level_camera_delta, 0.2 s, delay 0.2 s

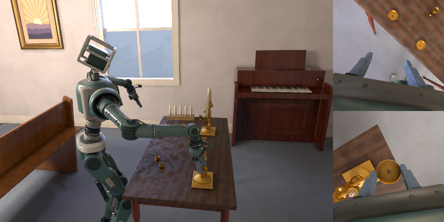R 158 733 1153, 22 97 -11, -42 -1 -91, 54. L -249 693 2079, 39 91 13, 33 -1 -94, 73. Base. Camera 930, -1 34 94, 100 3 0

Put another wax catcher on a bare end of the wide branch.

R501509501500500500490 B500500500
